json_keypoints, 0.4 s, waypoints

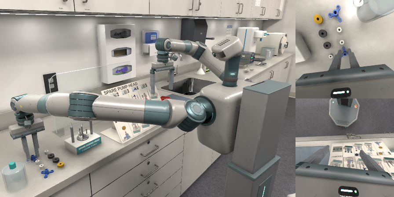R 435 80 235, 0 0 -100, 0 100 0, 128. L 524 788 26, 0 0 -100, -10 99 0, 27. Base. Camera -479 891 615, 75 -57 -34, -61 -79 0
{"right": {"points": [435.1, 79.9, 354.8, 434.8, 5.6, 235.0, 434.9, 153.6, 234.7]}, "left": {"points": [524.3, 788.0, 146.2, 522.0, 811.7, 26.3, 526.8, 765.1, 26.1]}, "base": [0.0, 0.0, 0.000]}

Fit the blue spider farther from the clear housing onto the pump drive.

{"right": {"points": [434.9, 79.7, 355.0, 434.6, 5.3, 235.2, 434.6, 153.3, 234.8]}, "left": {"points": [524.8, 787.8, 142.0, 523.3, 801.9, 22.1, 526.2, 774.1, 22.0]}, "base": [0.0, -0.1, 0.000]}
